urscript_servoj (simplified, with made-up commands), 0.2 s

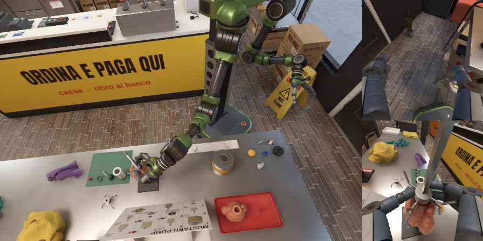R joints 70 35 81 -29 -59 124, 168 -935 1034, -72 -58 -39, -68 69 24, 24, tips 0 -21 130, 12 19 131, -12 22 131. L joints 3 -20 134 54 -81 59, 466 118 913, 76 -21 -61, -26 -97 1, 126, tips 0 75 145, 12 -74 146, -12 -74 146. Torso joints 569. Base. Camera 575 -914 1830, -47 32 -82, 65 75 -8
right: servoj([1.2136, 0.6096, 1.4058, -0.5101, -1.0227, 2.1624])
right: rq_move(206)
right: set_thumb([0.000, -0.021, 0.130])
right: set_index([0.012, 0.019, 0.131])
right: set_middle([-0.012, 0.022, 0.131])
left: servoj([0.0577, -0.3574, 2.3383, 0.9512, -1.4118, 1.0353])
left: rq_move(0)
left: set_thumb([0.000, 0.075, 0.145])
left: set_index([0.012, -0.074, 0.146])
left: set_middle([-0.012, -0.074, 0.146])
set_torso([0.569])
set_base([0.000, 0.000, 0.0000])

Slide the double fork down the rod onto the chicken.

right: servoj([1.2145, 0.6062, 1.4039, -0.5095, -1.0181, 2.1648])
right: rq_move(209)
right: set_thumb([0.000, -0.020, 0.130])
right: set_middle([-0.012, 0.020, 0.130])
